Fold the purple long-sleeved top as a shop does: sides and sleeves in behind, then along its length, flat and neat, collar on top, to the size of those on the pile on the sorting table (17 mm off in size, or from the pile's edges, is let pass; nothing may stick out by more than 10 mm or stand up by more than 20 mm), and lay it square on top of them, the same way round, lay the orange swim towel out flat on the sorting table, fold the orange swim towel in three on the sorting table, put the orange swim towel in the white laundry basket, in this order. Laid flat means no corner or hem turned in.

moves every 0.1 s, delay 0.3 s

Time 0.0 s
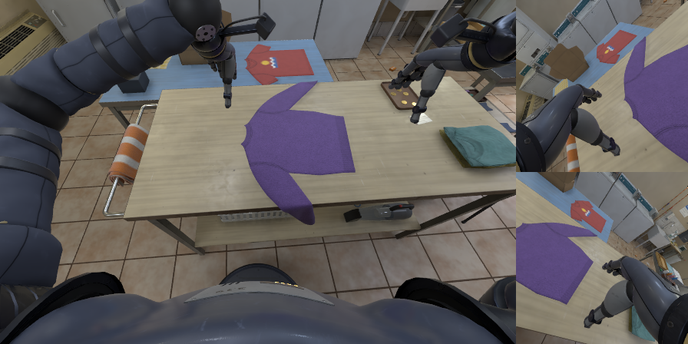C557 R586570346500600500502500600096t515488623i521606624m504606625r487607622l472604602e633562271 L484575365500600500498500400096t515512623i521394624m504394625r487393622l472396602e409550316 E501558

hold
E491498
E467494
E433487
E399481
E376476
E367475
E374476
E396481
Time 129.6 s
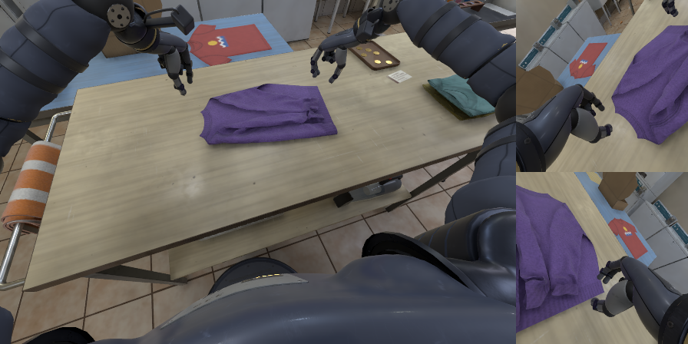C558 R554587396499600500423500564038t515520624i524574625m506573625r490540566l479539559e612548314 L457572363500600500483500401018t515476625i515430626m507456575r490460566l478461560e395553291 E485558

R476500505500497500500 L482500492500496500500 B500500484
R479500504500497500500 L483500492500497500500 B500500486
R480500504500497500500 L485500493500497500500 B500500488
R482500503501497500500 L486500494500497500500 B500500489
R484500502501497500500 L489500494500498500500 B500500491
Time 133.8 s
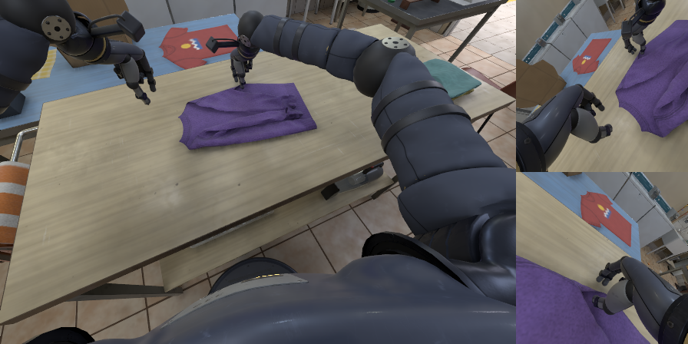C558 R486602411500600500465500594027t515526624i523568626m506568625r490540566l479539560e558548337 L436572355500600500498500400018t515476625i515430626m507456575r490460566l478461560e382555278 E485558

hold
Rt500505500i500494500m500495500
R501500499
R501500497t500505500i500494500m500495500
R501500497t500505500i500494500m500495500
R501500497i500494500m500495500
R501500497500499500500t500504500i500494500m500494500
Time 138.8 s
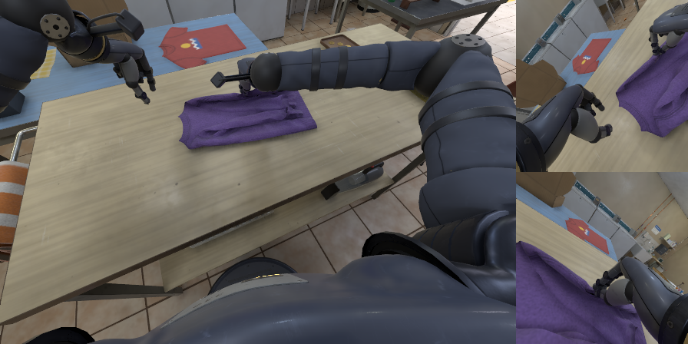C558 R492593386488593535478463590000t515539625i525547625m507551626r490543556l478542551e583545332 L436572355500600500498500400018t515476625i515430626m507456575r490460566l478461560e382554278 E485558

R501504495
R500502498501500500500
hold
R500500500
hold
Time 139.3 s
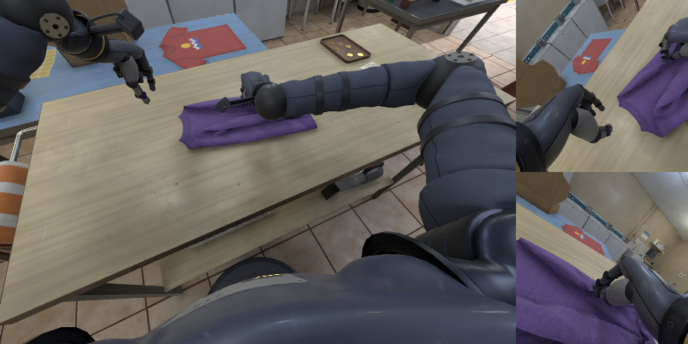C558 R493597380485589544481454587000t515539625i525547625m507551626r490543556l478542551e585551331 L436571355500600500498500400018t515476625i515430626m507456575r490460566l478461560e382554278 E485558

R501500498
R501501496501500501500
R501503495502500501500
R502504494502500501500
R502505494502500501500
R501505494
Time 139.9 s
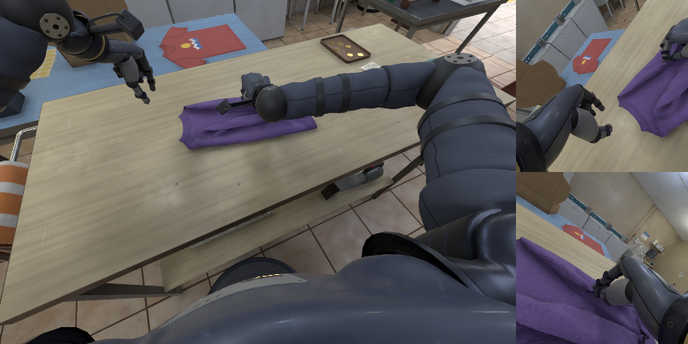C558 R494597379485588545481453586000t515539625i525547625m507551626r490543556l478542551e586552331 L436572355500600500498500400018t515476625i515430626m507456575r490460566l478461560e382554278 E485558

R501505496
R501503498
R500502499
hold
hold
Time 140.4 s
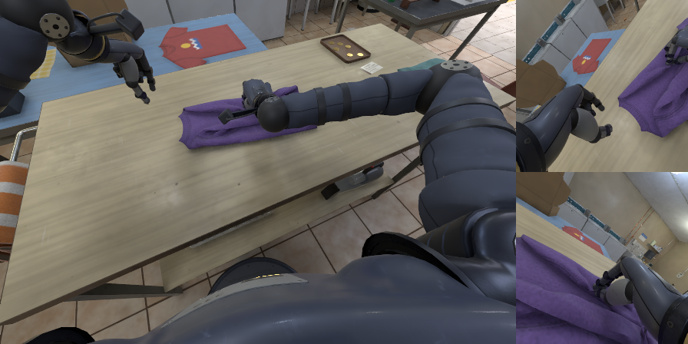C558 R494600377483587547482451585000t515539625i524547625m507551626r490543556l478542551e586554330 L436572355500600500498500400018t515476625i515430626m507456575r490460566l478461560e382554278 E485558

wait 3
R500499499501500500500t505536481i494486493m497482489r500500501l500500501
R501498498t503519492i499501500m499495495r500499502
R501498498t501498498i500511500m499509498r500498505l501498505
R500498499t500489499i500513500m499513499r500498508l501497507
R500498499t501486500i500514499m499513500r500498507
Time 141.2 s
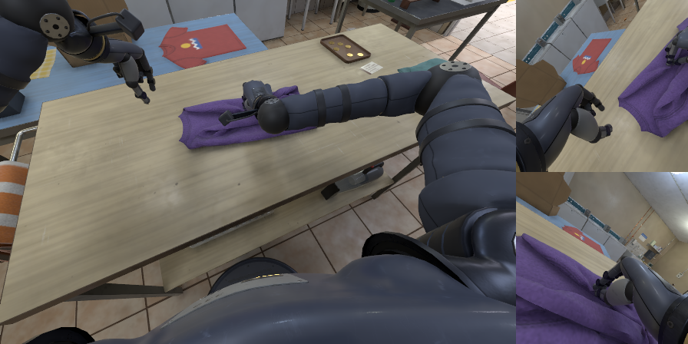C558 R494600376484587547482450585000t515539625i524547625m507551626r490543556l478542551e586554330 L436572355500600500498500400018t515476625i515430626m507456575r490460566l478461560e382554278 E485558

Rt500489501i499511500m500508501l500499504
Rt500496501i499505501m500502501r500500502
Rt500500501
Rt500501500i500499500m500499500r500500501
hold
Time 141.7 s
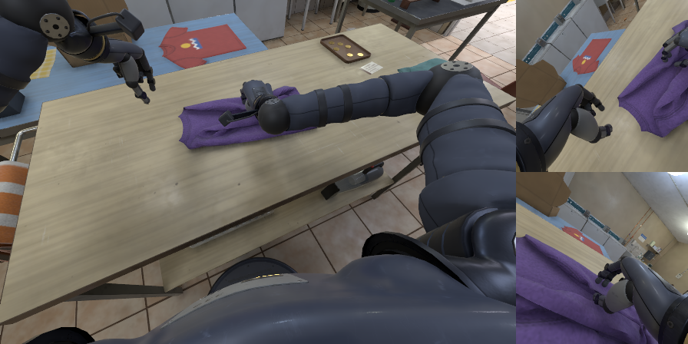C558 R494599376484586547482450585021t515529624i524564625m506566625r490540565l479539559e587554330 L436572355500600500498500400018t515476625i515430626m507456575r490460566l478461560e382554278 E485558

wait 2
R501493495t500495500i500504500m500505500
R502485491500500499500i500505500e502487500
R503478493497498497500e504480499
R504477498494495496500
R509478503491493494500
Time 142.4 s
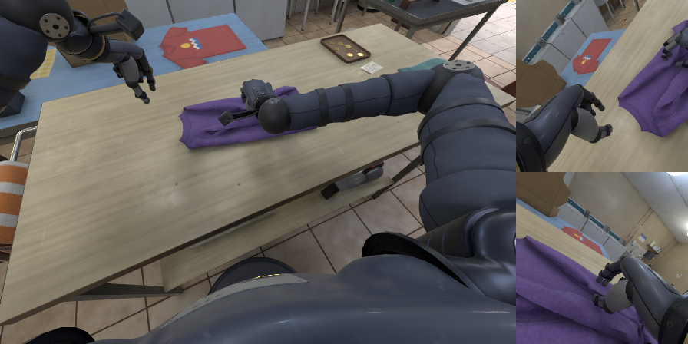C558 R495597374484586547482450585025t515527624i524567625m506567625r490540566l478539559e587554330 L436572355500600500498500400018t515476625i515430626m507456575r490460566l478461560e382554278 E485558

R515479507489492493500
R521480511489492493500
R526482514489491494500
R532485519489491494500
R535488521490492494500e520486485
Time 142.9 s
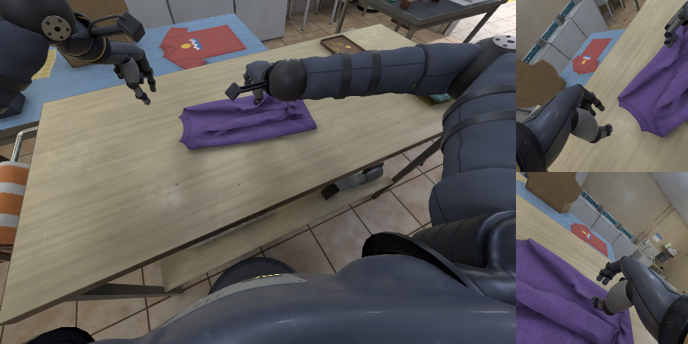C558 R500587375488594533469465588031t515524624i524570625m506570625r490540566l478539559e593543327 L436572355500600500498500400018t515476625i515430626m507456575r490460566l478461560e382555278 E485558

R531493519492493495500
R523496514494495496500
R512499508
hold
R500500500500500500500
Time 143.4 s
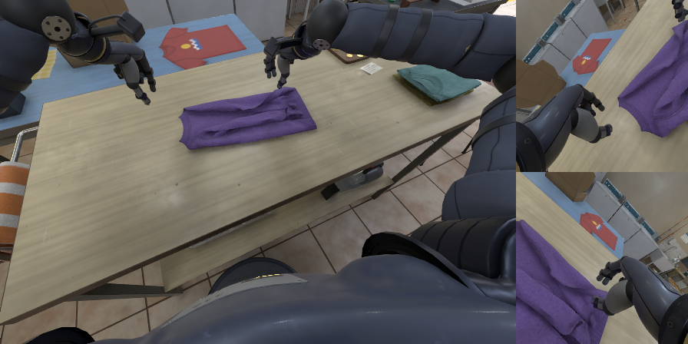C558 R516581384495599515453484587031t515524624i524570625m506570625r490540566l478539559e603536320 L436572355500600500498500400018t515476625i515430626m507456575r490460566l478461560e382555278 E485558

hold
R500500500500499500500
R499503503499496499500
R497506508497493498500
R495509512496489498500
R494512514496486498500
